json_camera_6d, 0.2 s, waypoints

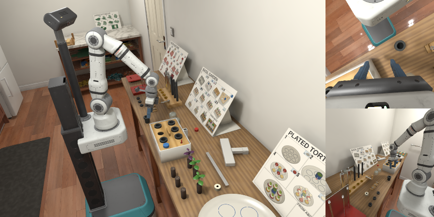R -79 29 1521, -10 86 51, 14 -49 86, 62. Base. Camera 920, -10 -85 -51
{"arm": {"position": [-0.079, 0.029, 1.521], "rotation": [-0.985, -0.155, 0.077, 0.145, -0.492, 0.858], "gripper": 0.062}, "base": [0.000, 0.000, 0.000]}

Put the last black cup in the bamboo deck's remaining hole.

{"arm": {"position": [-0.098, 0.013, 1.576], "rotation": [-0.988, -0.150, -0.026, 0.055, -0.511, 0.858], "gripper": 0.062}, "base": [0.000, 0.000, 0.000]}
